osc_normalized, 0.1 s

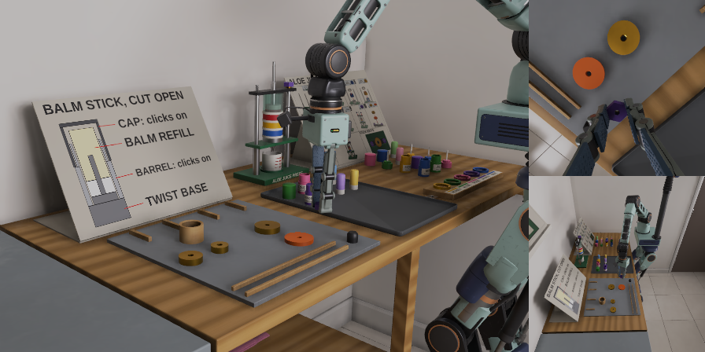R 271 482 78, 0 1 -100, 87 -50 0, 27. Base. Camera -426 1430 441, 65 -72 -26, -74 -67 1

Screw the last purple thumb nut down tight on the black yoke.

[0.016, -0.006, 0.037, -0.002, 0.001, 0.021, 0.68, 0.000, 0.000, 0.000]
